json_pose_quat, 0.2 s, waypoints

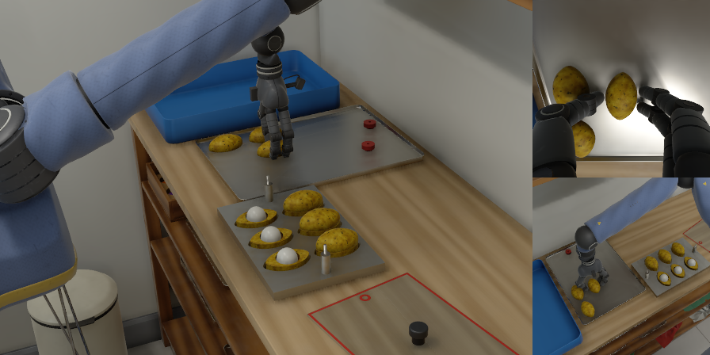R 733 72 26, 0 0 -100, -20 -98 0, 56, tips 0 -40 177, 15 38 178, -15 38 178. Base. Camera -161 -1623 958, 40 79 -47, 87 -48 -6
{"arm": {"position": [0.733, 0.072, 0.026], "rotation": [0.000, 0.995, -0.098, 0.001], "gripper": 0.056, "thumb": [0.000, -0.040, 0.177], "index": [0.015, 0.038, 0.178], "middle": [-0.015, 0.038, 0.178]}, "base": [0.000, 0.000, 0.000]}

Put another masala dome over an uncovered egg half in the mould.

{"arm": {"position": [0.733, 0.072, 0.025], "rotation": [-0.002, 0.995, -0.097, 0.002], "gripper": 0.047, "thumb": [0.000, -0.035, 0.177], "index": [0.015, 0.033, 0.178], "middle": [-0.015, 0.033, 0.178]}}
